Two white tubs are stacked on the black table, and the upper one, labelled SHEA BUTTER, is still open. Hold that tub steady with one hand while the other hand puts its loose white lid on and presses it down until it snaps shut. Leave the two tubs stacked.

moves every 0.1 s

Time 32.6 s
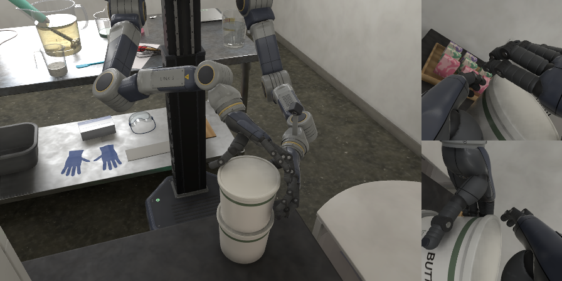C537 R521628386481570432596497471096t514464606i521630607m504629609r487626608l470622587e437615456 L527640389412521457456500590096t516528615i521378614m504379616r488384616l472385595e556642512

Rt501500500l500503496 Li500499499r500494495l500496496
R499496501m500501500 L503498503i500502502
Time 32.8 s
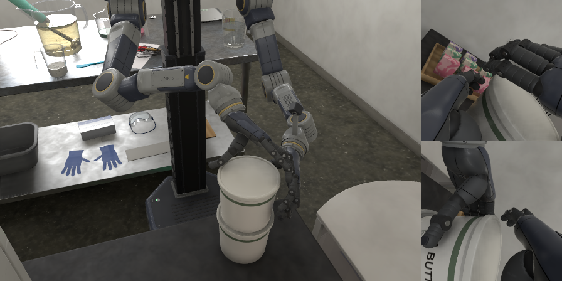C537 R521628386481570432595497471096t515464605i521630607m504630608r487630605l470623585e437615456 L527640389412521457456500590096t515528614i521377612m504377615r487379612l472382592e556642512

R499489501r500501499 L507497505i500502502
R500480502 L512495507t501501500r500499500
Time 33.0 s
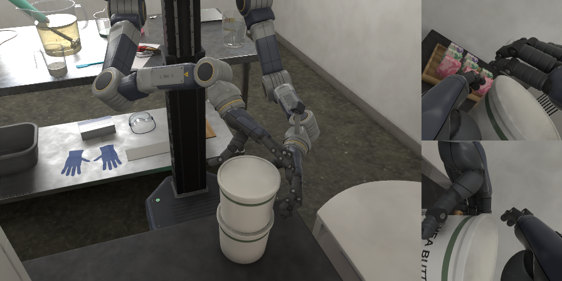C537 R520625385481570432595496470096t515464606i521630607m504631608r487630604l470624585e437614456 L529639390412521457456500590096t514528613i521378613m504377615r487378611l472383592e556642513

R500473503 L517493510
R495468510 L522491513
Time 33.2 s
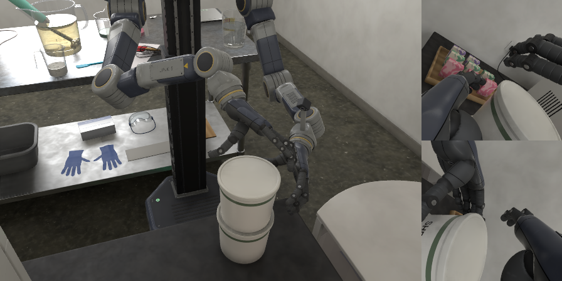C537 R520619386481570431596497471096t515464606i521630607m504631608r487631604l470624585e438611455 L533638392412521457456500590096t515529614i521378614m504377615r487377611l472383592e558643514

R488467521 L527489515
R481470530 L530489517
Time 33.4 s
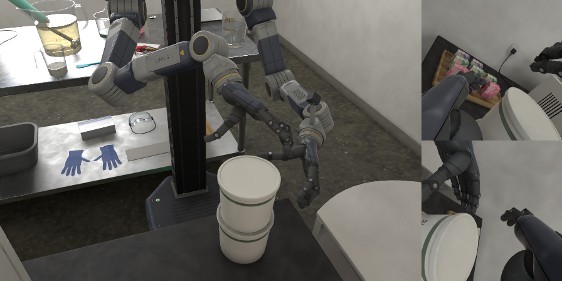C537 R517612392482570431596496471096t515464606i521630607m504631608r487631604l470624585e436609454 L540635395412521457456500590096t515529614i521378614m504377615r487377611l472383592e560643516

R478474535e482495499 L530488517
R479479533 L526489515
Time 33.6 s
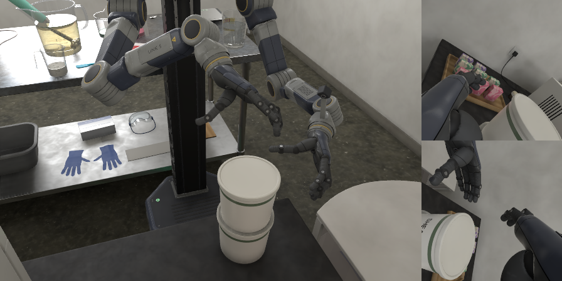C537 R514608397482570431596496471096t515464606i521630607m504631608r487631604l470624585e432608454 L545633398412521457456500590096t515529614i521378614m504377615r487377611l472383592e562644518

R483485526 L520492511
R490491516 L513495507
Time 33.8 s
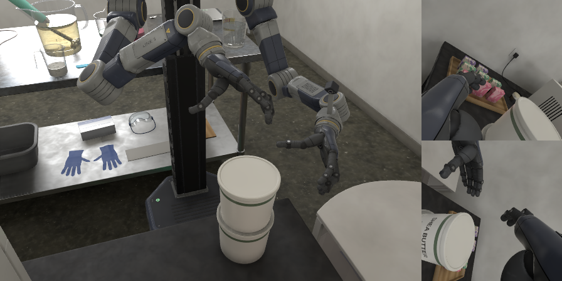C537 R509604404482570431596496471096t515464606i521630607m504631608r487631604l470624585e429608454 L551632401412521457456500590096t515529614i521378614m504377615r487377611l472383592e564644519

R496497507
R499499502
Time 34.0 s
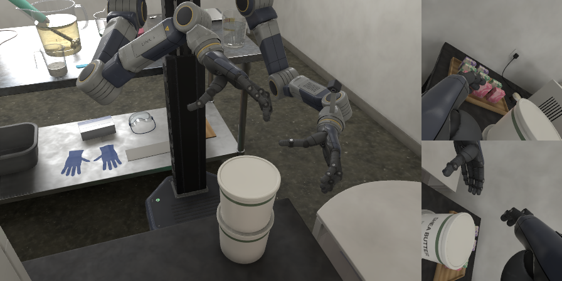C537 R509603405482570431596496471096t515464606i521630607m504631608r487631604l470624585e429608454 L551631401412521457456500590096t515529614i521378614m504377615r487377611l472383592e564643519

hold
hold
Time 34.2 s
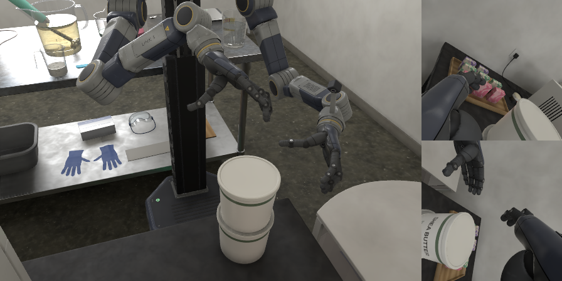C537 R509603405481570431595496471096t515464606i521630607m504631608r487631604l470624585e429608454 L551631401412521457456500590096t515529614i521378614m504377615r487377611l472383592e564643519

hold
hold
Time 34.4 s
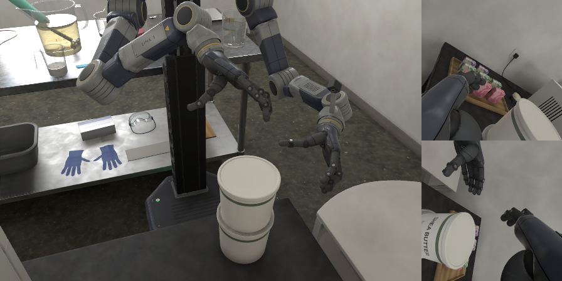C537 R509603405481570431595496471096t515464606i521630607m504631608r487631604l470624584e429608454 L551631401412521457456500590096t515529614i521378614m504377615r487377611l472383592e564643519

hold
hold
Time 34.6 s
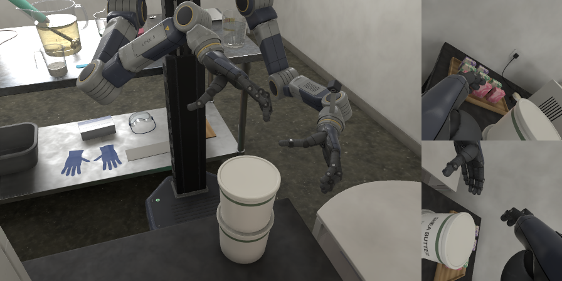C537 R509603405481570431595497470096t515464606i521630607m504631608r487631604l470624584e429608454 L551631401412521457456500590096t515529614i521378614m504377615r487377611l472383592e564643519

R499500501
hold
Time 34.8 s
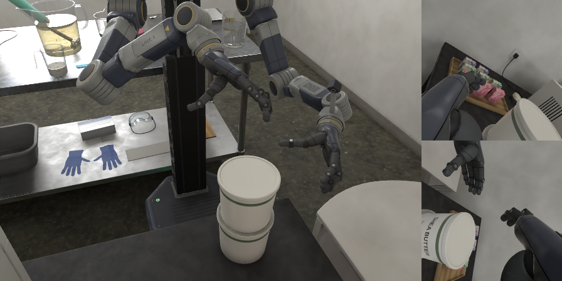C537 R509604405481570432595497470096t515464606i521630607m504631608r487631604l470624584e429608454 L551631401412521457456500590096t515529614i521378614m504377615r487377611l472383592e564643519

done
